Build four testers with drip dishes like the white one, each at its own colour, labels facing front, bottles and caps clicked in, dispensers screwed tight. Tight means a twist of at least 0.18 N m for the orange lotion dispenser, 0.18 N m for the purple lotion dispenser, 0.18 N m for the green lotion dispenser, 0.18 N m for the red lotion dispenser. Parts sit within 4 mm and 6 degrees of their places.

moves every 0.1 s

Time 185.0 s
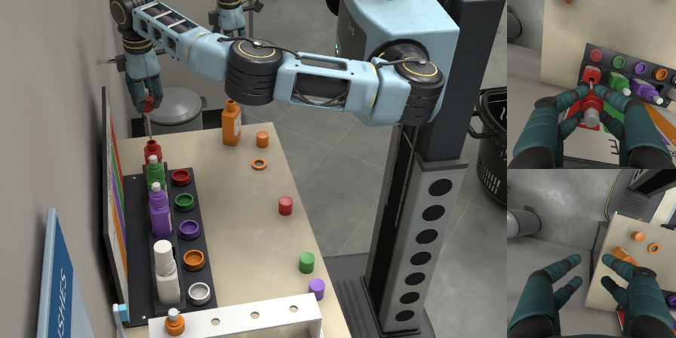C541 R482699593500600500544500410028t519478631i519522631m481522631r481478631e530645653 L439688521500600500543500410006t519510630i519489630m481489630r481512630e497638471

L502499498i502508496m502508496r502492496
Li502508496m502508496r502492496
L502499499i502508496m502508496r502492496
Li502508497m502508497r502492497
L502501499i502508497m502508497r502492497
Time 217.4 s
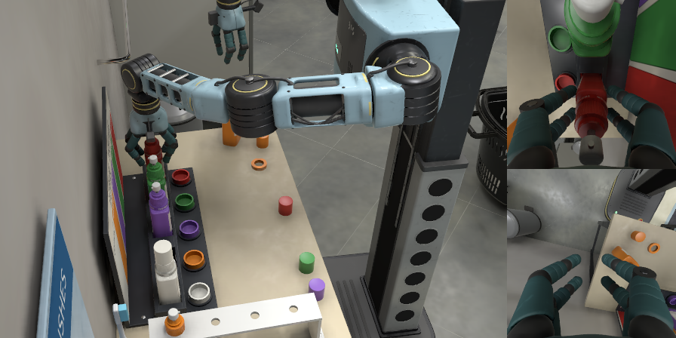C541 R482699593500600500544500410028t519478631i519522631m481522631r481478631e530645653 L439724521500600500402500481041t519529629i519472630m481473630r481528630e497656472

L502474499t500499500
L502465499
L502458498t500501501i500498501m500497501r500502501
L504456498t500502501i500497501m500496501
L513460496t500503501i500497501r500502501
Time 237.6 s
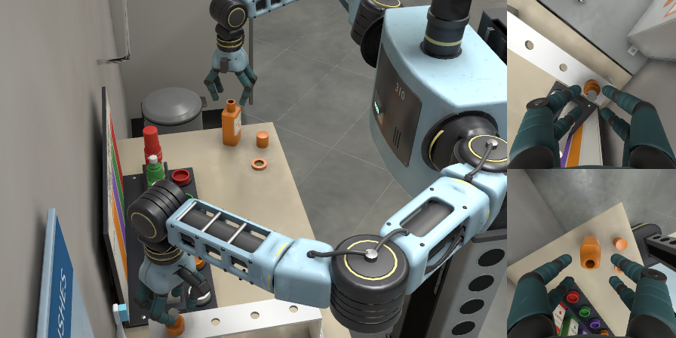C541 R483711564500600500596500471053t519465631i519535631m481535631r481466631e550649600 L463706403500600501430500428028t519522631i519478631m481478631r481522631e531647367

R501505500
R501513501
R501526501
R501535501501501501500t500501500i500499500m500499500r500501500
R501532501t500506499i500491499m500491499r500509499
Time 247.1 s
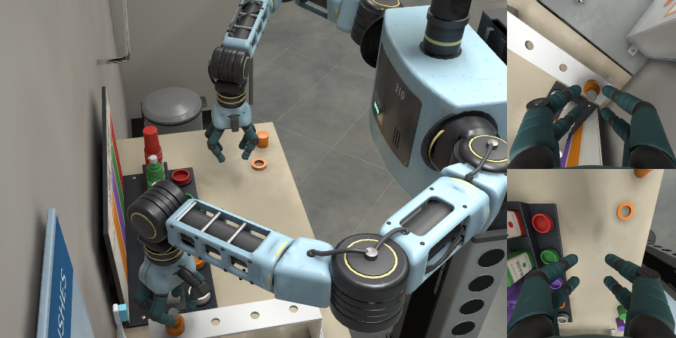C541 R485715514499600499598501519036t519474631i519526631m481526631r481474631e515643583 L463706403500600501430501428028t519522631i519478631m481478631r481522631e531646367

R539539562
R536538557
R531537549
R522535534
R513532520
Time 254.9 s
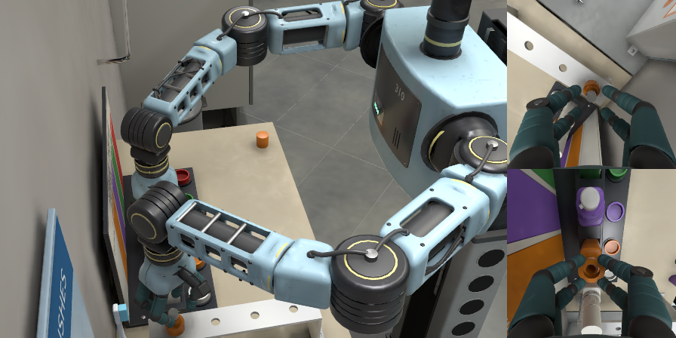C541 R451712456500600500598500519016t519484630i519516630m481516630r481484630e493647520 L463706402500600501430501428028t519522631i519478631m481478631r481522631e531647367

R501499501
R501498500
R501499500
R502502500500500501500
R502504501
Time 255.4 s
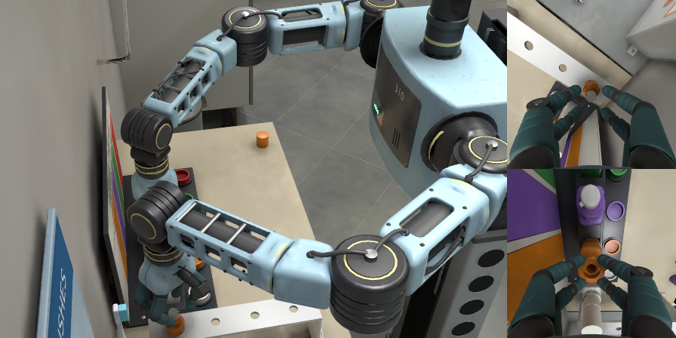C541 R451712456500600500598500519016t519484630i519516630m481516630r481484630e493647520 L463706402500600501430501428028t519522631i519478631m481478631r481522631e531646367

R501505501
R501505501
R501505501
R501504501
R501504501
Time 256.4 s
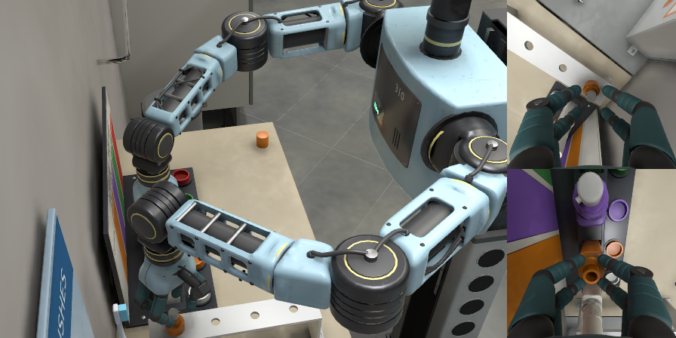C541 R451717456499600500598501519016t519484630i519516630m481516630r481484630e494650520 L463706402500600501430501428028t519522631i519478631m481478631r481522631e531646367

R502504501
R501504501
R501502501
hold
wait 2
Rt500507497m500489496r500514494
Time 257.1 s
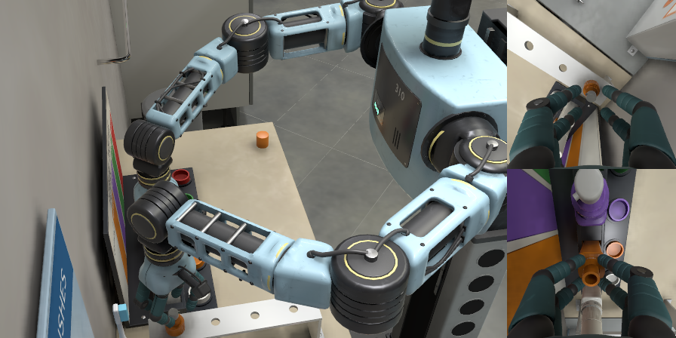C541 R451718456499600500598501519016t519484630i519516630m481516630r481484630e494650519 L463706402500600501430501428028t519522631i519478631m481478631r481522631e531646367

hold
hold
hold
R501499501t500504499i500492498m500493498r500509497 L501504501
R501498501t500501500i500499500m500499500r500501500 L501511502
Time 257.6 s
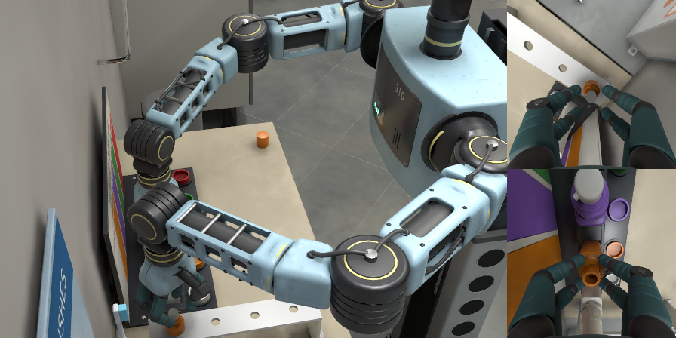C541 R451718456499600500598500519016t519484630i519517630m481516630r481484630e494650519 L463707402500600501430501428028t519522631i519478631m481478631r481522631e531647367

Rt500498500i500502500m500502500r500498500 L501523502
R501496501t500496500i500503500m500503500r500496500 L501531502t500497500i500503500m500502500r500497500
R501489502t500496500i500503500m500504500r500496500 L501528502i500506499m500506499r500495499
R502481502 L501519502t500497500i500505500m500505500r500496500
R505473502i500502500r500498500 L501510501t500496500i500505500m500505500r500496500
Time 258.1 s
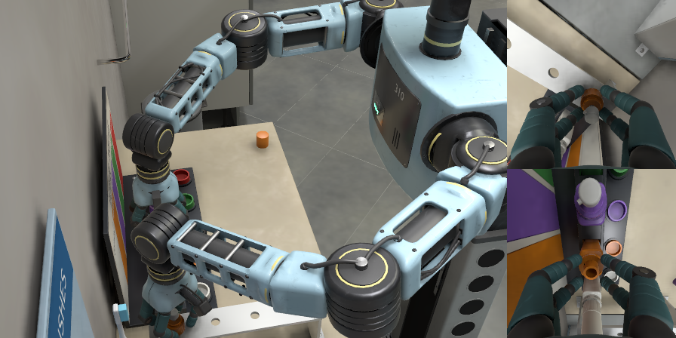C541 R451714456499600500598501519024t519480630i519520631m481521630r481479630e493649520 L463719403500600501430501428020t519519631i519483631m481483631r481518631e531651368

R511470501500502500500i500501500m500500501r500499500 L501504501t500496500i500504500m500504500r500496500
R525475501500504500500t500499501m500500501 Lt500496500i500505500m500505500r500496500
R540484502500507499500i500501500e498487519 Lt500496500i500505500m500505500r500496500
R555495503500509499500m500501500r500499501 Lt500496500i500504500m500504500r500496500
R565503503500511499500 Lt500499500i500502499m500503499r500497499
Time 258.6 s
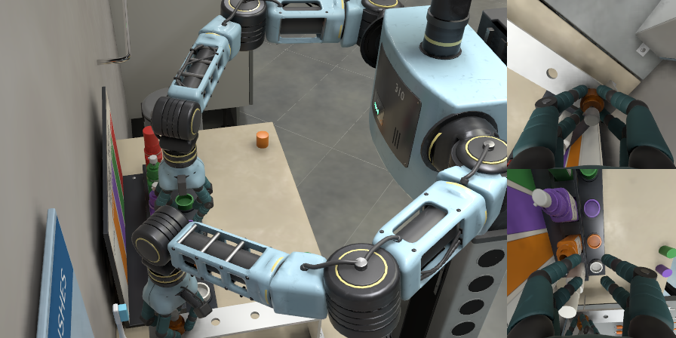C541 R464706456499600500599501511027t519479631i519521631m481521631r481479630e493643527 L463719403500600501430501428011t519514631i519487631m481487632r481514631e531652368

R570511503500511499500 Lt500496498i500508496m500509496r500491496
R571517502500512499500t499499500 Lt500492496i500514493m500515493r500486494
R571522502500512499500e500505502 Lt500491496i500515493m500516493r500485493
R572525502500512498500
R572528503500512498500 Lm500513494
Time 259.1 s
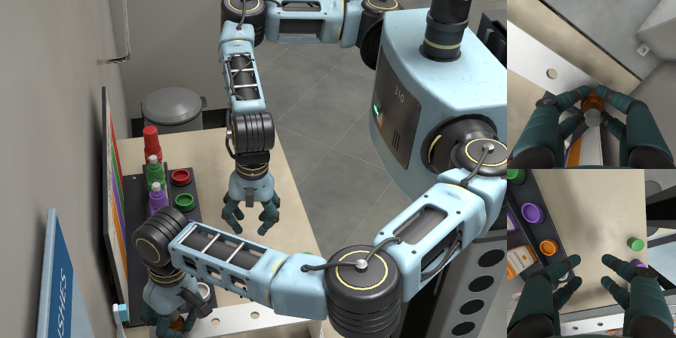C541 R498715457499600500600501491028t518478631i519522631m481522631r481478631e492644532 L463719403500600501430501428006t519512630i519490629m481490630r481512630e531652368

R571529503500512498500
R565531503500511499500
R556531502500509499500
R539530501500506499500 L501500501
R524528501
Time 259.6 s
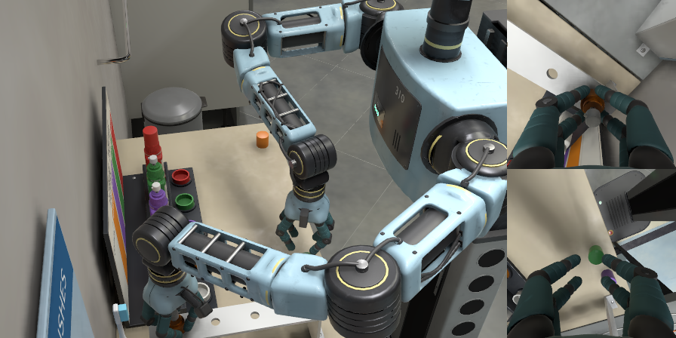C541 R522727457500600500597501477028t518478631i519522631m481522631r481478631e493652524 L463719403500600501430501428006t519512629i519490629m481490630r481512630e531652368

R511522502
R504515502499501500500
R501508501
hold
R501501501500500500500
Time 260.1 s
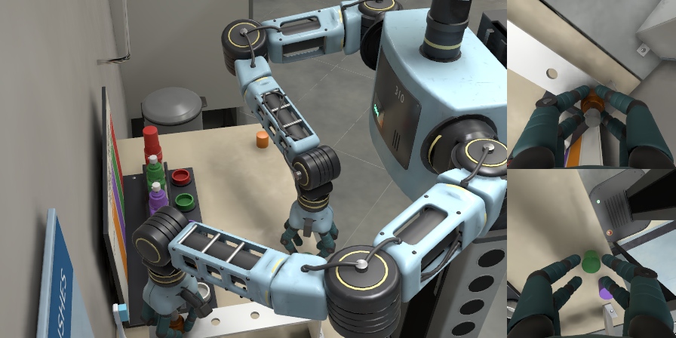C541 R525734457500600500597500476028t518478631i519522631m481522631r481478631e493656523 L463719403500600501430501428006t519512629i519490629m481490630r481512630e531653368

hold
hold
L501492501
L501483501
L501468501
L501457501
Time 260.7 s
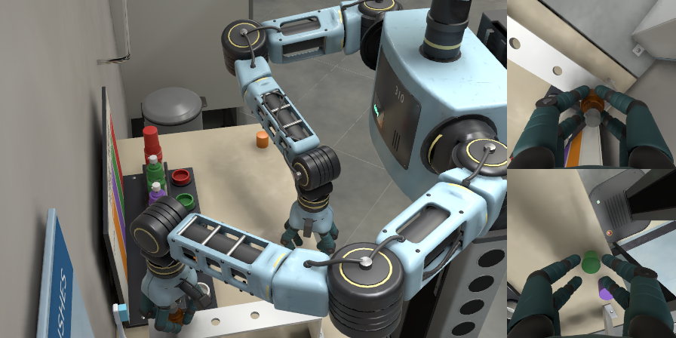C541 R525734457500600500597500476028t518478631i519522631m481522631r481478631e493656523 L463714403500600501430501428006t519512629i519490629m481490630r481512630e531651368

L501449501
L501446501
L500447505500498500500
L499451510500494500500
L496457525499485499500
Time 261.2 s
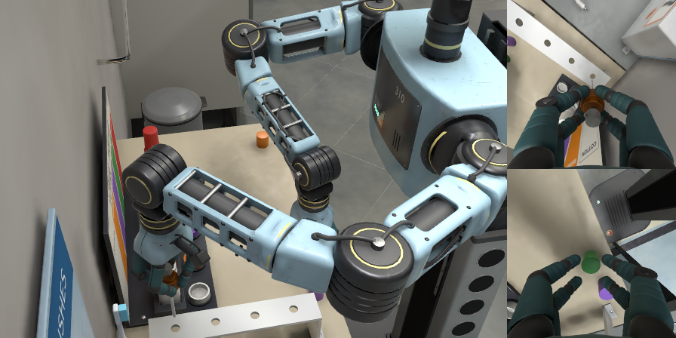C541 R525734457500600500597500476028t518478631i519522631m481522631r481478631e493656523 L462689405499600501434500425005t519512629i519490629m481490630r481512630e531642368

L493462540500475499500
L489469555500465499500
L487476563500459500500
L486484567500456500500
L486492569500455500500
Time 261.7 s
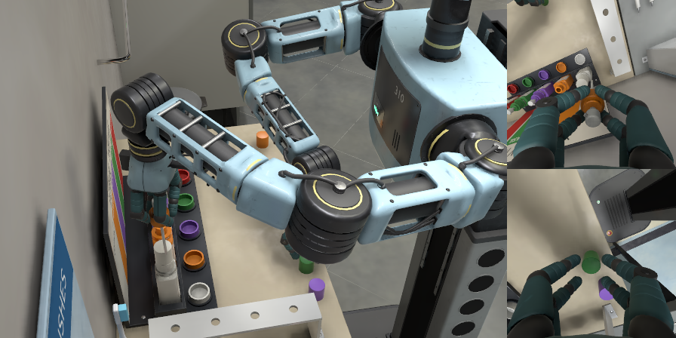C541 R525734457500600500597500476028t518478631i519522631m481522631r481478631e493656523 L457677430501600500486500401005t519512629i519490629m481490630r481512630e520635385

L487501568500455500500
L488510564500458501500
L490517552500466501500
L493520538500475501500
L496521521501485501500
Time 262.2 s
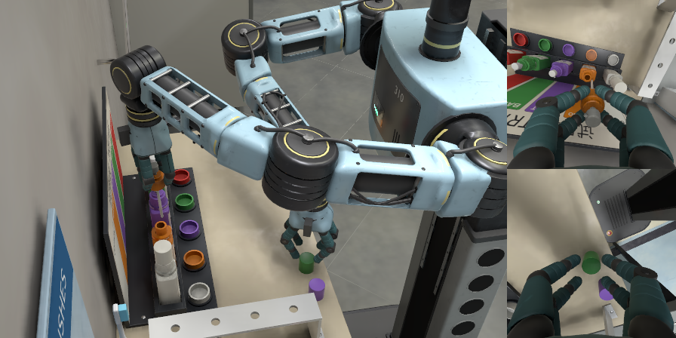C541 R525734457500600500597500476028t518478631i519522631m481522631r481478631e493656523 L452683455501600500540499408005t519512629i519490629m481490630r481512630e513636408

L499519509501493501500
L500513502
L501506500
hold
hold
hold
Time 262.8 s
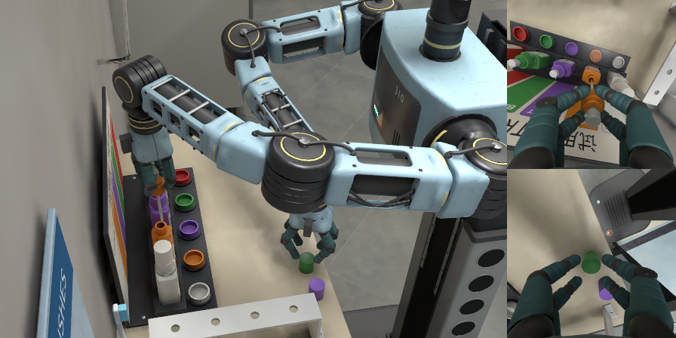C541 R525734457500600500597500476028t518478631i519522631m481522631r481478631e493656523 L452687456500600501543500410005t519512629i519490629m481490630r481512630e512638409

L501503500499500501500
L501509501499500502500
L501522501
L500534501
L500543500
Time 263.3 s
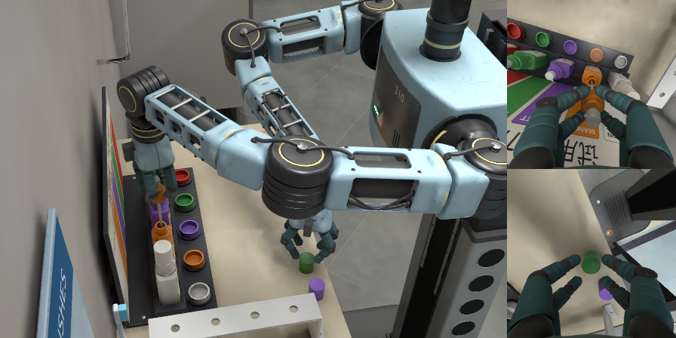C541 R525734457500600500597500476028t518478631i519522631m481522631r481478631e493656523 L451694456499600500543500410005t519512629i519490629m481490630r481512630e512641409

L501546500
L502537500500500500500
L502526500
L502513500
hold
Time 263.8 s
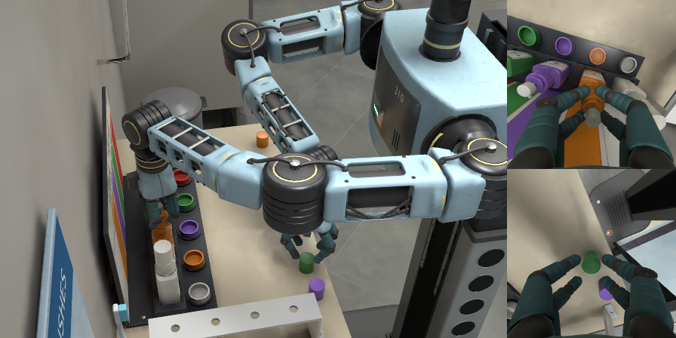C541 R525734457500600500597500476028t518478631i519522631m481522631r481478631e493656523 L451709456499600499543500410005t519512629i519490629m481490630r481512630e512649409

L501500500
hold
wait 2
L501500500
L501502500
L501504500499500500500
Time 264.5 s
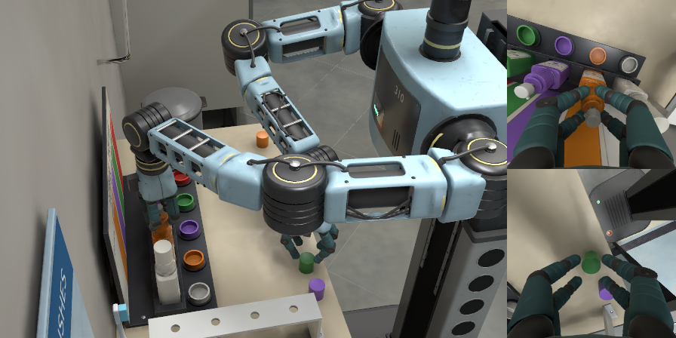C541 R525734457500600500597500476028t518478631i519522631m481522631r481478631e493656523 L451710456499600500543500410005t519512629i519490629m481490630r481512630e512649409

L501504500
L501504500
L501504500
L501504500
L501504500
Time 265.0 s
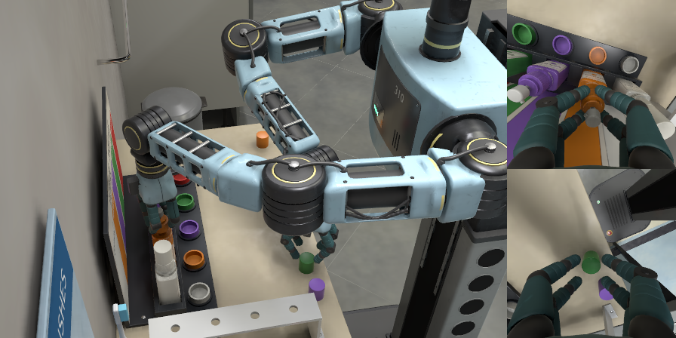C541 R525734457500600500597500476028t518478631i519522631m481522631r481478631e493656523 L451713456499600499543499410005t519512629i519490629m481490630r481512630e511650410

L502504500
L502504500
L501503500
hold
L501499500
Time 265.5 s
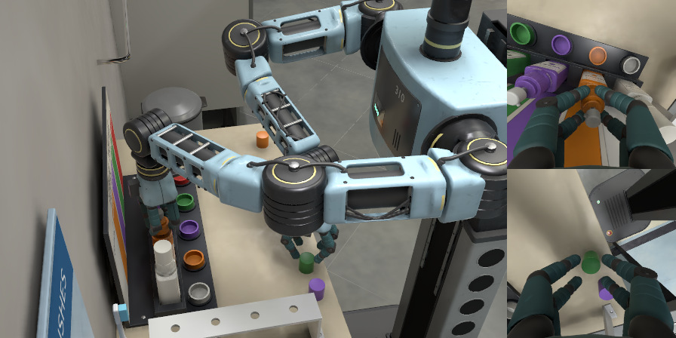C541 R525734457500600500597500476028t518478631i519522631m481522631r481478631e493656523 L451714456499600499543499410005t519512629i519491629m481491630r481512630e511651410

hold
hold
hold
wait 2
L502499501501507499500
L503498501502518499500
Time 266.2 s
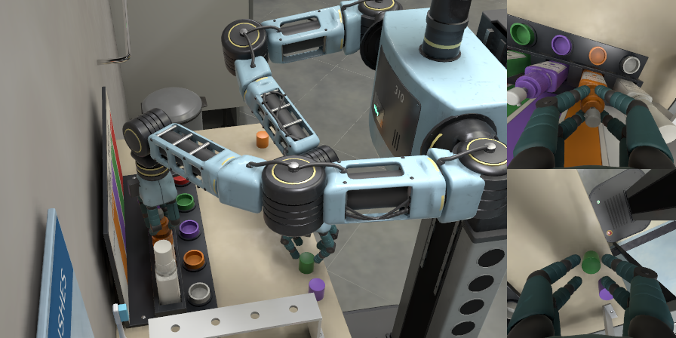C541 R525734457500600500597500476028t518478631i519522631m481522631r481478631e493656523 L451714456499600499541499409005t519512629i519490629m481491630r481512630e512651410

L503498501501536499500
L503498500500552500500
L502498500500561500500
L502499500500565500500
L502499500500566500500
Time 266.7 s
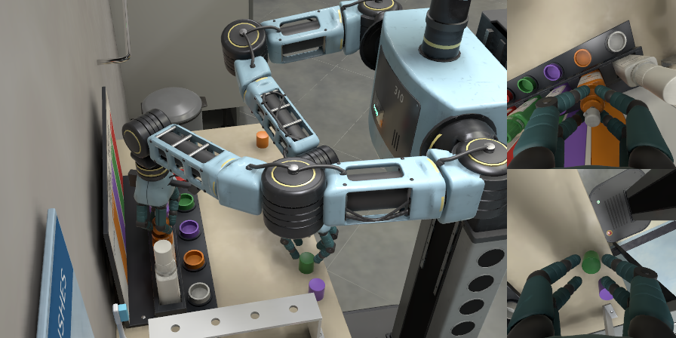C541 R525734457500600500597500476028t518478631i519522631m481522631r481478631e493656523 L451714456500600500476500403005t519512629i519490630m481491630r481512630e512651409

L502499500500566500500
L501499500500566500500
L501499500500566500500
L502499500500566501500
L502499500500566501500
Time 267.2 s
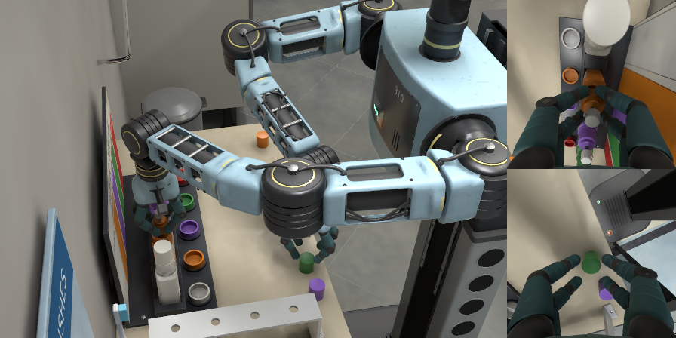C541 R525734457500600500597500476028t518478631i519522631m481522631r481478631e493656523 L451714456500600501402500482005t519512629i519490630m481491630r481512630e512651409

L502498500500566501500
L501498500500563500500r500487495
L501498501500550500500t499498499i500506497m500506497r500493497
L501499501500533500500t499505501i500495500m500495500r500503500
L502499500500508501500t499510501i500488501m500487501r500510501
